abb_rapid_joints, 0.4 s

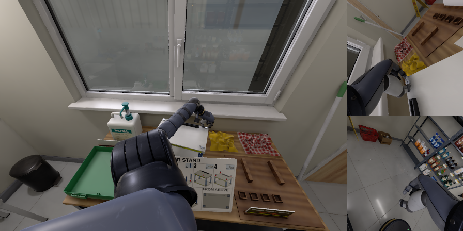R joints 88 10 -100 71 70 -110 142, 587 -105 341, 0 -1 -100, 13 -99 1, 7, tips 15 31 125, 16 62 125, 6 44 75, -9 41 66, -21 39 59. L joints 10 45 23 67 61 -70 -62, 483 619 214, 6 17 -98, -92 39 1, 8, tips 15 -31 124, 15 -62 126, 6 -44 74, -10 -40 66, -21 -39 59. Torso joints 866. Base. Head 72 39. Camera 76 82 829, 24 74 -63, 95 -31 0
T_ROB_R: MoveAbsJ [88.1,9.7,-100.4,71.5,69.6,-110.0,142.4], vmax, fine, tool0;
T_ROB_R: g_MoveTo 6.6;
T_ROB_R: Set_thumb [15.2,31.4,124.5];
T_ROB_R: Set_index [15.6,62.1,125.3];
T_ROB_R: Set_middle [6.4,44.0,74.7];
T_ROB_R: Set_ring [-9.5,40.6,65.8];
T_ROB_R: Set_little [-20.9,38.9,59.2];
T_ROB_L: MoveAbsJ [9.7,45.1,23.5,67.1,61.4,-69.7,-62.2], vmax, fine, tool0;
T_ROB_L: g_MoveTo 7.5;
T_ROB_L: Set_thumb [15.2,-30.5,124.3];
T_ROB_L: Set_index [15.2,-62.5,125.7];
T_ROB_L: Set_middle [6.2,-43.6,74.3];
T_ROB_L: Set_ring [-9.5,-40.4,65.5];
T_ROB_L: Set_little [-21.4,-39.0,59.3];
Set_torso [866.2];
Set_base [0.0,0.0,0.0];
Set_head [72.0,39.0];

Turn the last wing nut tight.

T_ROB_R: MoveAbsJ [88.0,9.7,-100.3,71.6,69.6,-110.0,142.5], vmax, fine, tool0;
T_ROB_R: g_MoveTo 6.8;
T_ROB_R: Set_thumb [15.4,31.4,124.5];
T_ROB_R: Set_index [15.5,62.0,125.3];
T_ROB_R: Set_middle [6.3,43.9,74.7];
T_ROB_R: Set_ring [-9.5,40.6,65.1];
T_ROB_R: Set_little [-20.6,38.9,59.3];
T_ROB_L: MoveAbsJ [17.9,49.1,18.3,53.5,72.4,-78.9,-89.4], vmax, fine, tool0;
T_ROB_L: g_MoveTo 4.3;
T_ROB_L: Set_thumb [13.3,-32.9,123.7];
T_ROB_L: Set_index [15.2,-61.3,125.5];
T_ROB_L: Set_middle [6.1,-43.6,74.3];
T_ROB_L: Set_ring [-9.6,-40.4,65.1];
T_ROB_L: Set_little [-21.1,-39.2,58.7];
Set_head [71.9,39.0];
